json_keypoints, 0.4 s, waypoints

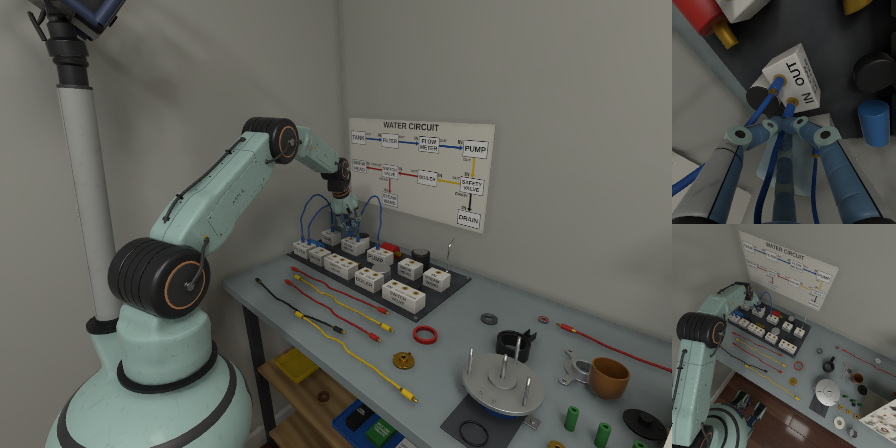R 675 254 101, 36 13 -93, -51 86 -8, 2, tips 0 -9 148, 6 3 147, -9 7 148. Base. Camera -154 -593 590, 62 69 -38, 73 -68 -5
{"arm": {"points": [632.0, 239.1, 212.1, 680.3, 244.8, 101.8, 669.2, 263.4, 100.1], "thumb": [0.0, -8.8, 148.5], "index": [5.8, 2.7, 147.0], "middle": [-9.5, 6.7, 148.5]}, "base": [0.0, 0.0, 0.000]}

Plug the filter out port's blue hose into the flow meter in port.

{"arm": {"points": [631.7, 238.4, 201.6, 679.0, 244.7, 91.0, 668.6, 262.1, 89.4], "thumb": [0.0, 1.4, 143.5], "index": [-3.7, -1.9, 141.6], "middle": [2.6, -1.4, 142.4]}, "base": [0.1, 0.2, 0.000]}
